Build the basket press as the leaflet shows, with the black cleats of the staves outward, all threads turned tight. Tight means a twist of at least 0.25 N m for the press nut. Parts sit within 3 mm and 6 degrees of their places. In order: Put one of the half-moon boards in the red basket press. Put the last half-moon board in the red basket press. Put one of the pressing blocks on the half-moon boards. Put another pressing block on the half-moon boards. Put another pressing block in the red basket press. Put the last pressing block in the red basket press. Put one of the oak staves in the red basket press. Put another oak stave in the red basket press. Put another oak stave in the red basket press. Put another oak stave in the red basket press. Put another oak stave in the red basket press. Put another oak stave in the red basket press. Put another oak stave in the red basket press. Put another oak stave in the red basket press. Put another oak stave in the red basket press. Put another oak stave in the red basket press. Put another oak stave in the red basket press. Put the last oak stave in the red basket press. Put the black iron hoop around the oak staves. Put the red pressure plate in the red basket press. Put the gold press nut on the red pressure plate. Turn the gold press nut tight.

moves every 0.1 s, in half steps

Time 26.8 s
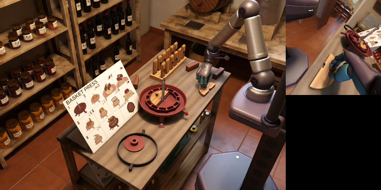C540 R599767594507600495444500417011t515532625i524559626m506559626r490540566l478539560e633642584

Rt500504499i500499500m500498499
Rt500510497i499497498m500495498r500500499l500500499
Rt501517495i499495497m500492497r500500497l501500497
Rt502520493i498492497m499490496
Rr500500497
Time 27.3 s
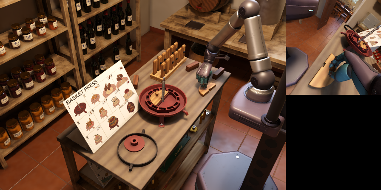C540 R599768594507600495444500417007t516535624i524557625m506558625r490540564l479539557e633642584

Rt501517494r500500497l501501497
hold
Ri499492497r500500497
Rr500500497l500500498
hold
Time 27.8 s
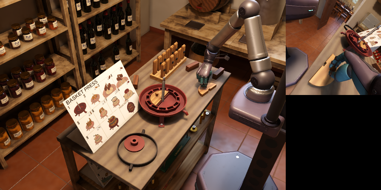C540 R599768594507600495444500417006t516536624i524557625m505557625r490540560l479540554e633642584

Rr500501497l500500498
Re477498486
Re455500474
Rt500516494r500501499l500501499e440502465
Re437504464
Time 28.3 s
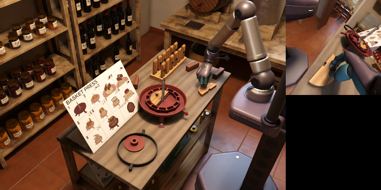C540 R599768594507600495444500417006t516536624i524557625m505557625r490541557l479541552e627642581

Re436506463
Rr499501499l500501499e434510464
Re433514462
Re432518460
R502500499e429524460
